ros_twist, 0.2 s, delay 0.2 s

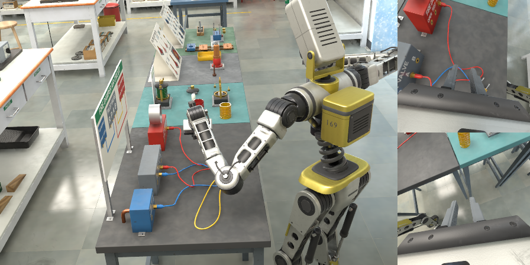R 410 -313 156, 49 41 -77, 64 -77 0, 28. L 409 312 165, 49 -41 -77, -65 -76 -1, 28. Base. Camera -983 1393 1088, 70 -55 -46, -64 -77 -6

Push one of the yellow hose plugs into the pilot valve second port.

right_twist: {linear: {x: -0.002, y: -0.003, z: 0.000}, angular: {x: 0.00, y: 0.00, z: 0.00}}
right_gripper: {position: 0.028}
left_twist: {linear: {x: 0.000, y: 0.000, z: 0.000}, angular: {x: 0.00, y: 0.00, z: 0.00}}
left_gripper: {position: 0.028}
cmd_vel: {linear: {x: 0.000, y: 0.000}, angular: {z: 0.00}}
